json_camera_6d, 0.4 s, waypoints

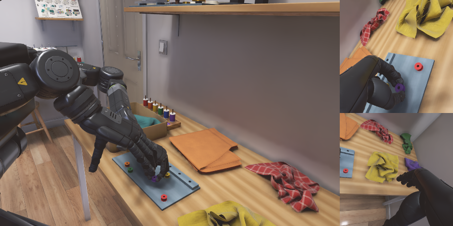R -100 110 483, -3 92 38, 99 -2 14, 96, tips 15 -12 123, 21 106 124, 4 106 125, -13 107 122, -28 104 102. L -51 218 792, -3 92 38, -100 -4 1, 13, tips 15 -30 124, 24 -57 126, 6 -59 125, -10 -40 63, -21 -40 57. Base. Camera 559, 3 -92 -38
{"right": {"position": [-0.100, 0.110, 0.483], "rotation": [-0.135, -0.384, 0.913, 0.990, -0.020, 0.138], "gripper": 0.096, "thumb": [0.015, -0.012, 0.123], "index": [0.021, 0.106, 0.124], "middle": [0.004, 0.106, 0.125], "ring": [-0.013, 0.107, 0.122], "little": [-0.028, 0.104, 0.102]}, "left": {"position": [-0.051, 0.218, 0.792], "rotation": [-0.022, 0.381, -0.924, -0.999, -0.038, 0.008], "gripper": 0.013, "thumb": [0.015, -0.030, 0.124], "index": [0.024, -0.057, 0.126], "middle": [0.006, -0.059, 0.125], "ring": [-0.010, -0.040, 0.063], "little": [-0.021, -0.040, 0.057]}, "base": [0.000, 0.000, 0.000]}

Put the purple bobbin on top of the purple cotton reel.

{"right": {"position": [-0.100, 0.110, 0.484], "rotation": [-0.135, -0.382, 0.914, 0.990, -0.021, 0.137], "gripper": 0.096, "thumb": [0.015, -0.012, 0.123], "index": [0.021, 0.106, 0.124], "middle": [0.004, 0.106, 0.125], "ring": [-0.013, 0.107, 0.122], "little": [-0.028, 0.104, 0.102]}, "left": {"position": [-0.037, 0.159, 0.877], "rotation": [-0.031, 0.381, -0.924, -0.999, -0.042, 0.016], "gripper": 0.000, "thumb": [0.016, -0.037, 0.123], "index": [0.023, -0.054, 0.125], "middle": [0.006, -0.055, 0.124], "ring": [-0.010, -0.041, 0.059], "little": [-0.022, -0.041, 0.053]}, "base": [0.000, 0.000, 0.000]}
